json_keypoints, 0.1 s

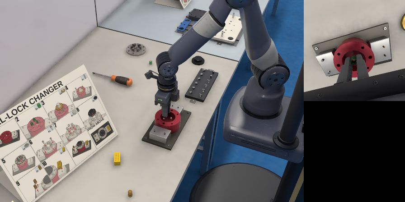R 382 193 74, -1 -1 -100, 0 -100 1, 13. Base. Camera 5 1190 1069, 30 -69 -66, -91 -40 0
{"arm": {"points": [383.7, 194.1, 194.2, 382.0, 210.0, 74.1, 382.0, 176.9, 74.3]}, "base": [0.0, 0.0, 0.000]}

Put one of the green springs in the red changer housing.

{"arm": {"points": [385.9, 195.8, 193.7, 385.1, 210.2, 73.7, 385.1, 180.7, 73.8]}}
